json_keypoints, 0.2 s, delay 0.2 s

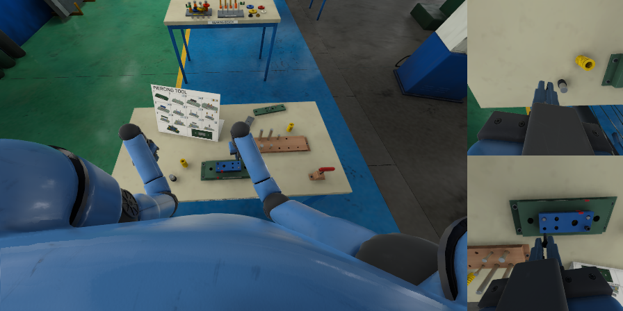R 478 47 144, 0 0 -100, -36 93 0, 11. L 395 479 145, 0 0 -100, -2 -100 0, 5. Base. Camera 94 11 875, 46 8 -88, 16 -99 0
{"right": {"points": [478.0, 47.1, 263.8, 483.8, 32.5, 143.8, 472.5, 61.9, 143.8]}, "left": {"points": [395.3, 479.1, 265.0, 394.9, 466.6, 144.9, 395.3, 491.7, 145.0]}, "base": [0.0, 0.0, 0.000]}

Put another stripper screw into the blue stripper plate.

{"right": {"points": [477.6, 46.2, 259.1, 482.3, 34.3, 139.1, 473.1, 58.3, 139.1]}, "left": {"points": [395.3, 479.3, 265.1, 394.8, 465.6, 145.1, 395.3, 493.1, 145.1]}, "base": [0.1, -0.2, 0.000]}
